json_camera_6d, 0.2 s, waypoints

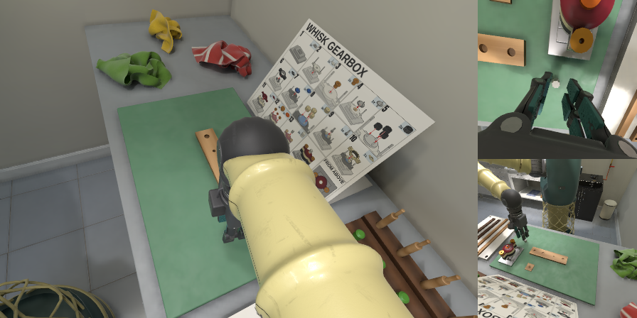R -11 129 476, -12 59 80, 26 79 -55, 30. Base. Camera 1361, 12 -59 -80
{"arm": {"position": [-0.011, 0.129, 0.476], "rotation": [0.957, -0.147, 0.248, 0.264, 0.793, -0.549], "gripper": 0.030}, "base": [0.000, 0.000, 0.000]}

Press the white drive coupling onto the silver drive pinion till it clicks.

{"arm": {"position": [-0.019, 0.139, 0.487], "rotation": [0.959, -0.144, 0.244, 0.259, 0.795, -0.549], "gripper": 0.030}, "base": [0.000, 0.000, 0.000]}
